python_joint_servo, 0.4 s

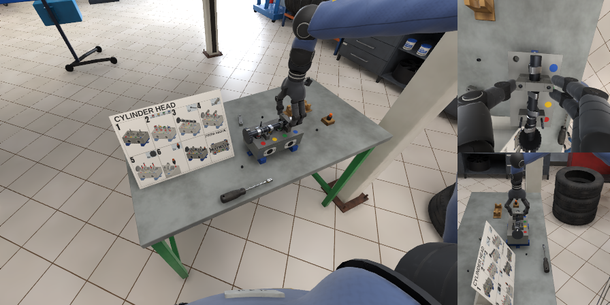R joints 113 51 -123 103 -74 11 -54, 750 -403 979, -2 -1 -100, -97 -23 2, 64, tips 0 -43 176, 15 43 178, -15 43 178. Torso joints 728. Base. Head -12 49. Camera 133 -24 1540, 64 -13 -76, -21 -98 0
arm.servo_j([1.965, 0.891, -2.142, 1.792, -1.283, 0.184, -0.944])
arm.gripper.move(0.064)
arm.move_thumb(0.000, -0.043, 0.176)
arm.move_index(0.015, 0.043, 0.178)
arm.move_middle(-0.015, 0.043, 0.178)
torso.move(0.728)
base.move(0.000, 0.000, 0.000)
head.move(-0.209, 0.855)

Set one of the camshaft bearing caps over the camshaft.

arm.servo_j([1.950, 0.891, -2.143, 1.789, -1.272, 0.173, -0.946])
arm.gripper.move(0.049)
arm.move_thumb(0.000, -0.029, 0.173)
arm.move_index(0.015, 0.031, 0.176)
arm.move_middle(-0.015, 0.031, 0.176)
